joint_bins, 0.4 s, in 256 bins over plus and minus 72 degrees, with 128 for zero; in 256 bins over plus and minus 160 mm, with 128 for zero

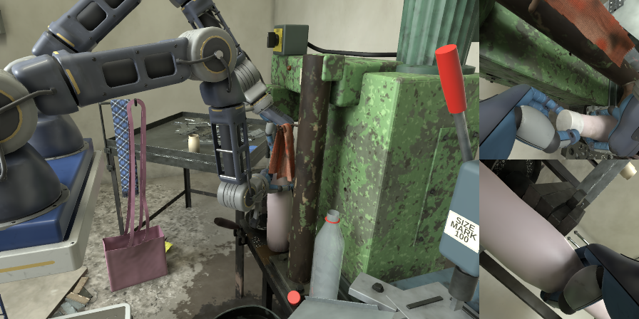R joints -19 74 -4 101 -20 -79 -79, 792 84 674, 99 0 -17, 0 100 0, 23, tips 12 21 103, 17 64 104, 4 50 104, -10 54 102. L joints 6 41 7 106 -84 -15 46, 765 85 785, 10 8 -99, -79 61 -3, 16, tips 13 -19 104, 12 -59 105, 5 -38 53, -9 -36 47. Torso joints 430. Camera 411 -675 1066, 28 89 -35, 96 -29 1

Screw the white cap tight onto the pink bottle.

128 128 128 128 128 128 128 26 128 128 128 128 128 128 128 128 128 128 128 128 127 129 122 133 137 107 59 5 128 128 128 128 128 128 128 128 128 128 128 128 128
